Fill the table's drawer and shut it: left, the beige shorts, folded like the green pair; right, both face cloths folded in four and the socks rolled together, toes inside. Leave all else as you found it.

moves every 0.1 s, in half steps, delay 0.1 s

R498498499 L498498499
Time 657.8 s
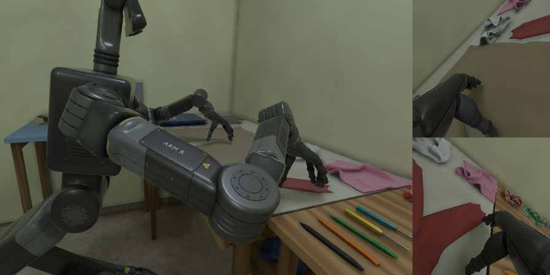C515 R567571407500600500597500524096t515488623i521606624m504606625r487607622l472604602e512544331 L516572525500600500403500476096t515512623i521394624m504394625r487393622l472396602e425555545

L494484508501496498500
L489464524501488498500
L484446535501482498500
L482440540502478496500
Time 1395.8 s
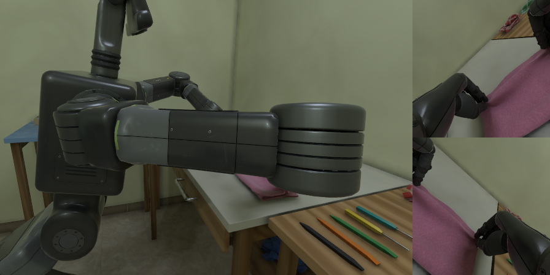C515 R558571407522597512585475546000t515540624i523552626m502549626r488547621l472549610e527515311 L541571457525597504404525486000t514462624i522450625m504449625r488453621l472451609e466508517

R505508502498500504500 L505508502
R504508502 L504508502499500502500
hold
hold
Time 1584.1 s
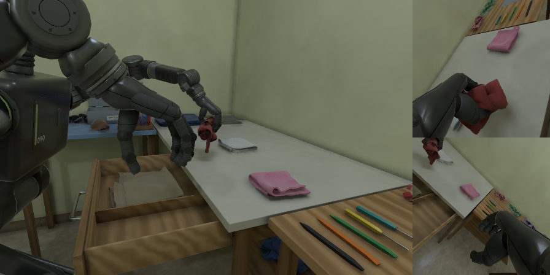C515 R478531338507600505585491552053t515513625i521581626m504581625r487581621l473582610e399515276 L501552478495600501404495526015t516473625i521444625m504443625r487449622l472449609e415492527

L455500435500520500500e501488494
L456498438500520500500e501486492
L456498438500520500500e504488491
L455500435500520500500e509494489
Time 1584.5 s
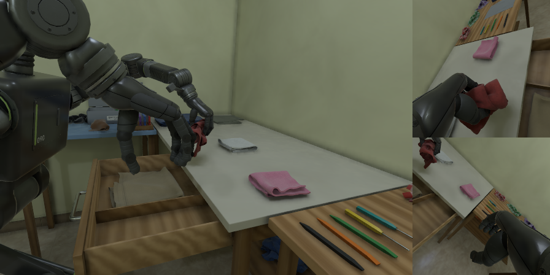C515 R478531338507600505585491552053t515513625i521581626m504581625r487581621l473582610e399515276 L492552464495600502408495539015t516473625i521444625m504443625r487449622l472449609e415490526

L456500438500518500500e510492487
L456502438497518501500e511492485
L456500438497520501500
L454500437500520500500
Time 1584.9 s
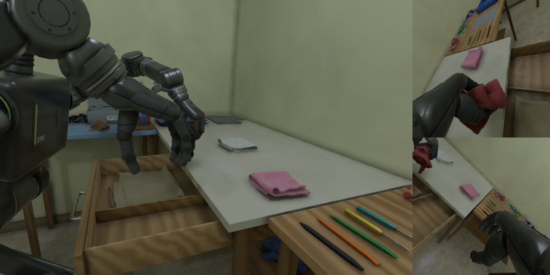C515 R478531338507600505585491552053t515513625i521581626m504581625r487581621l473582610e399515276 L484552451496600502414495551015t517473625i521444625m504443625r487449622l472449609e417488523

L452500436500520500500
L451504434500520500500
L449510433500520500500e523490469
L448512430497522501500e525490465
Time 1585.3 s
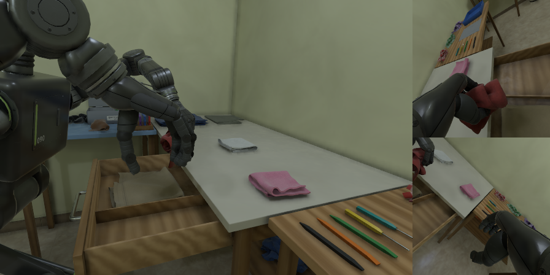C515 R478531338507600505585491552053t515513625i521581626m504581625r487581621l473582610e400515276 L474553437496600503422495563015t517473625i521444625m504443625r487449622l472449609e420487519

L446514429497522501500e527490460
L446518429500520500500
L446522429500520500500t499485497
L447524432500522500500
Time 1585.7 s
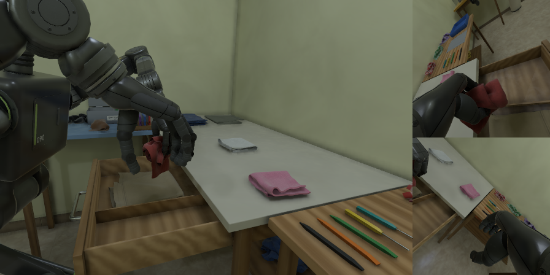C515 R478531338507600505585491552053t515513625i521581626m504581625r487581621l473582610e399514276 L464557422496600504432495573014t517473625i521444625m504443625r487449622l472449609e426484510

L453524439498522499500t499485496r500502499
L455524444498522499500i500509498m501505499l500501500
L460526453497520501500e524506456
L464526459499520502500m500506498r501502500e523508460
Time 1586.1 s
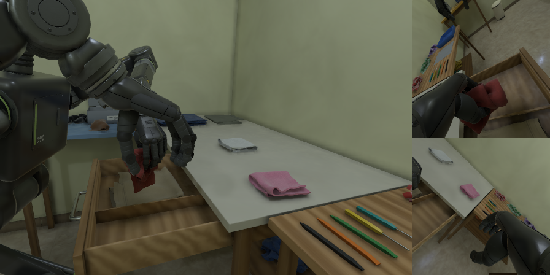C515 R478531338507600505585491552053t515513625i521581626m504581625r487581621l473582610e400514276 L454562408497600504444495583014t518472625i521443626m504443626r487450622l472449609e433486501

L471526467500516500500t499485496i499510497r501503500l500501500
L476528471500512500500m500506498
L477532474498510499500t498484496
L478534477498508499500
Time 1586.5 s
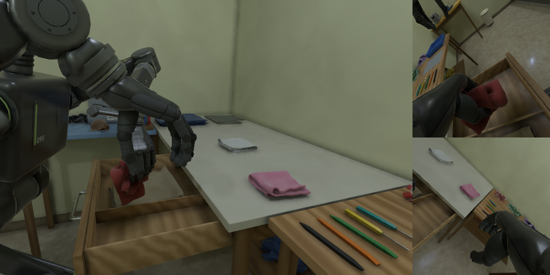C515 R478531338507600505585491552053t515513625i521581626m504581625r487581621l473582610e400514276 L448568401497600504455495589014t518473625i521444627m503444626r487451622l472450609e437488493

L479538479500508500500t498483496i499510497l500501500
L482538481500508500500m501506498r500502499
L486540487500508500500
L488538492500508500500i499511496e513524482
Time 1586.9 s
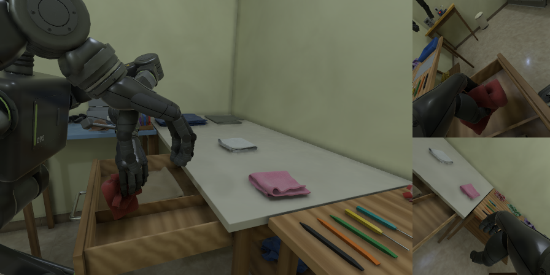C515 R478531338507600505585491552053t515513625i521581626m504581625r487581621l473582610e400514276 L444576396497600504460495592013t518473625i521444627m504445626r487451622l472451609e442494488

L493524497t498482495m500506497
L496508498
hold
hold
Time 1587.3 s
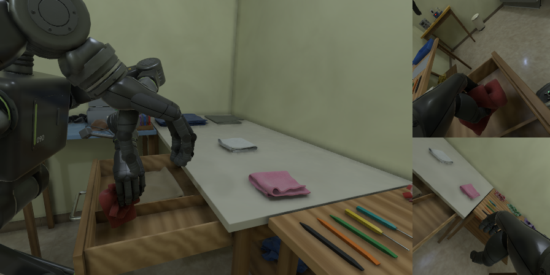C515 R478531338507600505585491552053t515513625i521581626m504581625r487581621l473582610e400514276 L443582394497600505463495593013t518473625i520445626m504446626r487452622l472451609e443498485

hold
hold
hold
hold
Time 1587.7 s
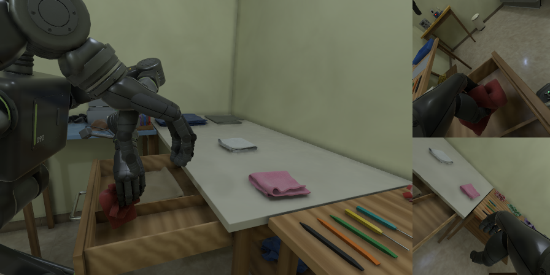C515 R478531338507600505585491552053t515513625i521581626m504581625r487581621l473582610e400514276 L443582394497600504463495593013t518473625i520445626m504446626r487452622l472451609e443498485

hold
hold
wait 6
L497512501
L497524501501502498500
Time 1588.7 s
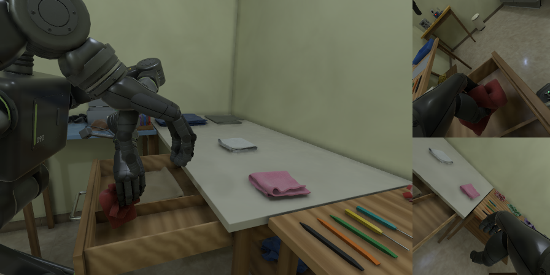C515 R478531338507600505585491552053t515513625i521581626m504581625r487581621l473582610e400514276 L443582394497600504463495593013t518473625i520445626m504446626r487452622l472451609e443498485

L497532501
L499528502
L499526502
L497524501
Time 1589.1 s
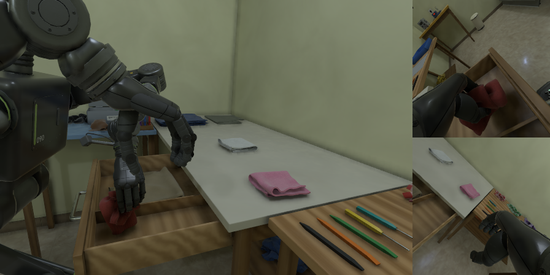C515 R478531338507600505585491552053t515513625i521581626m504581625r487581621l473582610e400514276 L443588394498600505464495593013t518473625i520445626m504446626r487452622l472451609e445503485

L498522499
L500520496
L501520492
L503520488
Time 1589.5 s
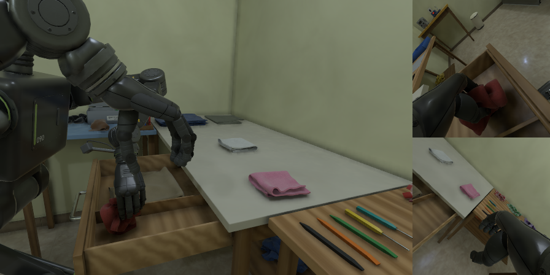C515 R478531338507600505585491552053t515513625i521581626m504581625r487581621l473582610e400514276 L443593394498600505464495593013t518473625i520445626m504446626r487452622l472451609e446508484

L504518486
L505516485
L505514485
L504512486e505508480
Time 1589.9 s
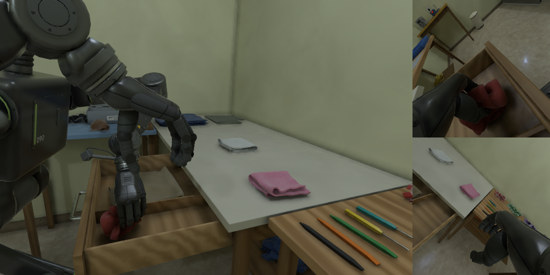C515 R478531338507600505585491552053t515513625i521581626m504581625r487581621l473582610e400514276 L444597391498600505464495593013t518473625i520445626m504446626r487452622l472451609e447512481

L503510488e504506482
L502508490e503506484
L502506490
L502508490
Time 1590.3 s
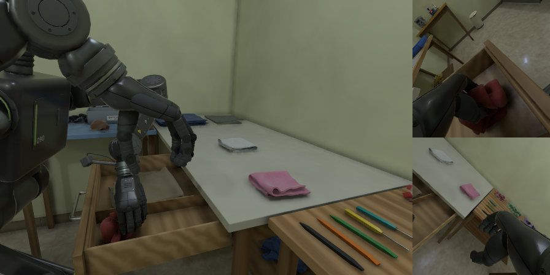C515 R478531338507600505585491552053t515513625i521581626m504581625r487581621l473582610e400515276 L446600388498600505464495593013t518473625i520445626m504446626r487452622l472451609e448513478

L501508492
L501506492e502522496
L501504492e502528501
L501504494e501526503
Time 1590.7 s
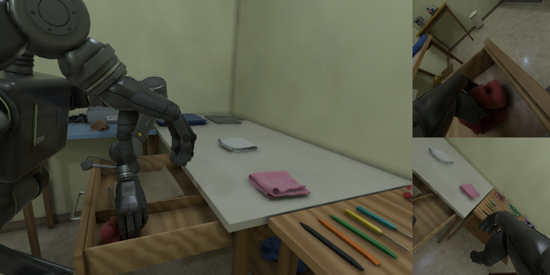C515 R478531338507600505585491552053t515513625i521581626m504581625r487581621l473582610e400514276 L446602386498600505464495593013t518473625i520445626m504446626r487452622l472451609e448516476

L501502498
hold
hold
Lt498483496i500510497m501505498r500501500l500499500
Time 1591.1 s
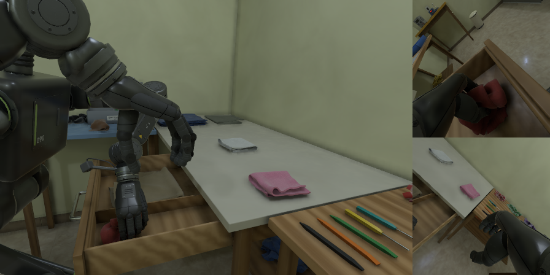C515 R478531338507600505585491552053t515513625i521581626m504581625r487581621l473582610e400514276 L447602385498600505464495593013t518473625i520445626m504446626r487452622l472451609e448519476

Lt497498500i501494501m500489502r498485504l495486503
Lt496529499i501463500m500460501r496455502l494460500
Lt497545494i500447494m500445494r499441495l499445490
Lt499542492m500458493l504457486
Lt500522493i499478493r504479494l505480490
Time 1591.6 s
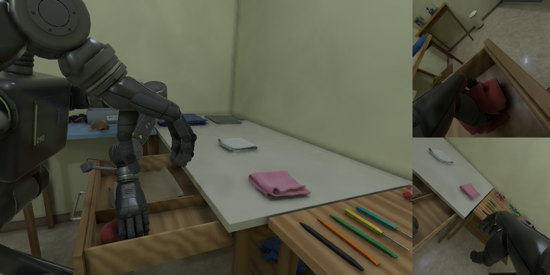C515 R478531338507600505585491552053t515513625i521581626m504581625r487581621l473582610e400514276 L447602385498600505464495593074t515498626i522410627m504408627r484410625l466412610e449519476

Lt501509496i500490496m500492497r503490496l504495496
Lr502494497l502496497
Lt501501499
hold
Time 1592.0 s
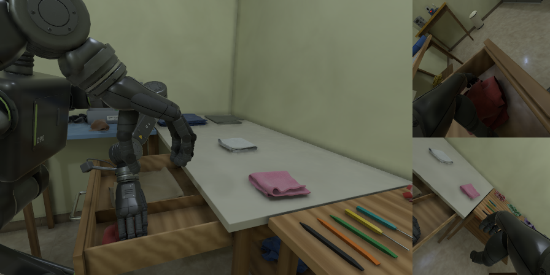C515 R478531338507600505585491552053t515513625i521581626m504581625r487581621l473582610e400514276 L447602385498600505464495593096t516521618i521386620m504386621r488386617l473394601e448519476

Ll499496498
Lt499500500
Ll499496497
hold
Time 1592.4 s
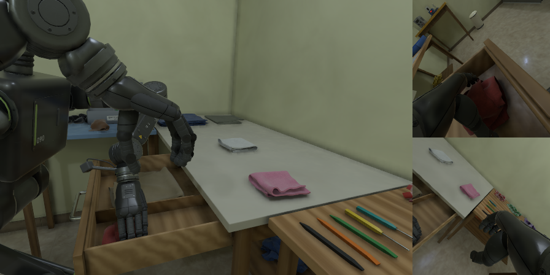C515 R478531338507600505585491552053t515513625i521581626m504581625r487581621l473582610e400514276 L447602385498600505464495593096t516521618i521385619m504385621r488384616l473390598e449519476

hold
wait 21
L499492502
L499486502
L499480502
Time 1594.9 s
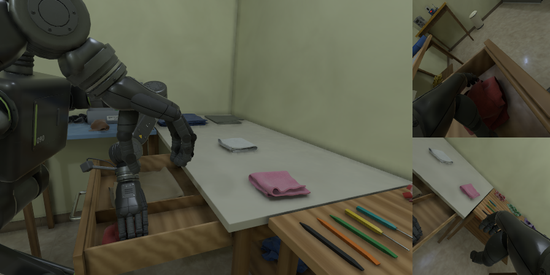C515 R478531338507600505585491552053t515513625i521581626m504581625r487581621l473582610e400514276 L447602385498600505464495593096t516521618i521385619m504385621r488384616l472387596e448519476

L497478501
L497476501
L497474501
L499472502
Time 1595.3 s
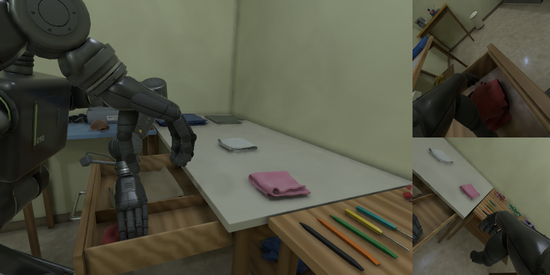C515 R478531338507600505585491552053t515513625i521581626m504581625r487581621l473582610e400514276 L447597385498600505464495593096t516521618i521385619m504385621r488384616l472387596e448516477

L501468503
L501464503
L501462503
L504460502e496466500
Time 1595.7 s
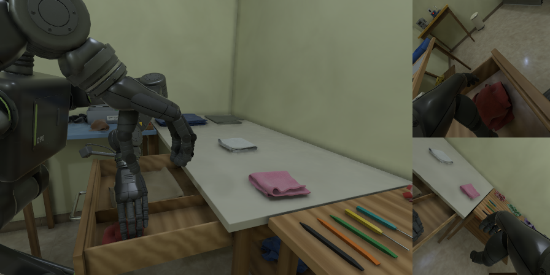C515 R478531338507600505585491552053t515513625i521581626m504581625r487581621l473582610e400514276 L447591385498600505464495593096t516521618i521385619m504385621r488384616l472387596e448511478

L504458502500498500500e495464502
L504456506498494499500e493470506
L507456510498488499500e492474512
L509456515496486498500e491474516
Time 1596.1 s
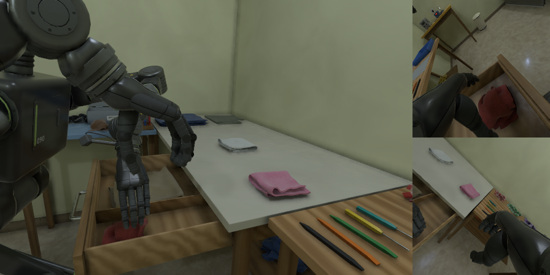C515 R478531338507600505585491552053t515513625i521581626m504581625r487581621l473582610e400515276 L448583385499600504461495592096t516521618i521385619m504385621r488384616l472387596e447505479

L511456520496486498500
L512454527496486498500
L515452531498484499500
L517450536498484499500
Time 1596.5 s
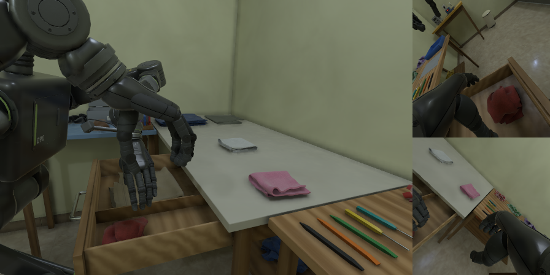C515 R478531338507600505585491552053t515513625i521581626m504581625r487581621l473582610e400514276 L451574390499600502452498588096t515521618i521385619m504385621r488384616l472387596e444499484

L518448539498486499500
L519448541498486499500
L520452542498486499500
L512468527
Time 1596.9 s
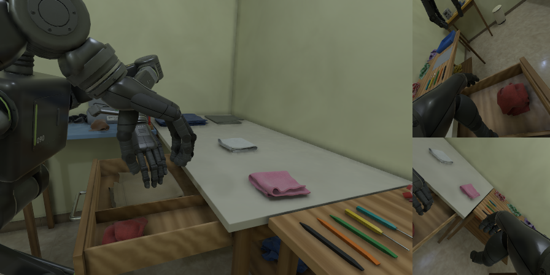C515 R478531338507600505585491552053t515513625i521581626m504581625r487581621l473582610e400514276 L455563397500600500442500582096t515521618i521385619m504385621r488384616l472387596e440494493

hold
hold
hold
hold
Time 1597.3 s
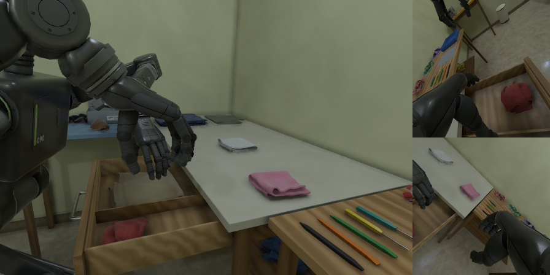C515 R478531338507600505585491552053t515513625i521581626m504581625r487581621l473582610e400515276 L456561400500600500441500580096t515521618i521385619m504385621r488384616l472387596e438492496

hold
Lt500499501i500501501
Lt500497502i500504502m500502501r500501501l500501500
Lt500493504i500507504m500505503r500504503l500503502
Lt500493504i500507504m500507504r500507504l500505504
Lt500494503m500506504r500507504l499504503
